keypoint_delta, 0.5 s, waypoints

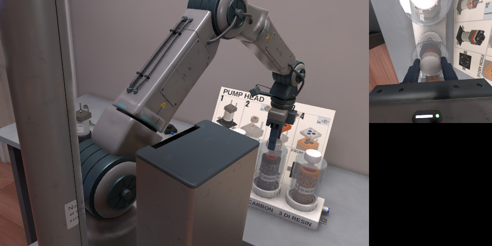R 301 479 882, -1 100 0, 48 0 88, 43. Base. Camera 1497, 2 44 90, 100 -6 0

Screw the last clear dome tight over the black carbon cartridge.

R499501500477499555523499443 B500500500
